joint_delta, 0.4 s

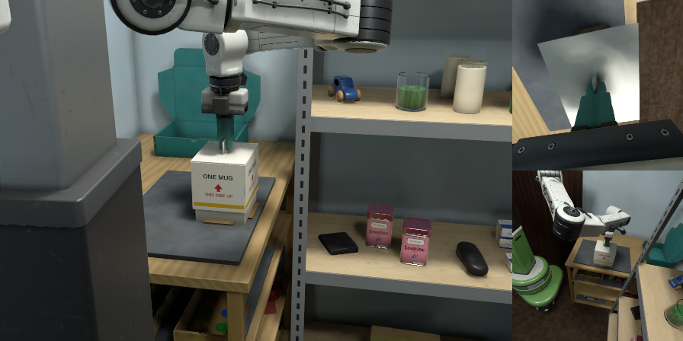R joints 68 82 -104 117 -103 81 57, 681 -54 177, 0 0 -100, -9 -100 0, 3. Torso joints 518. Base. Camera -486 -237 552, 93 9 -35, 10 -100 0

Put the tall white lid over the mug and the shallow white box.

R499491489493488493498498 B500500500
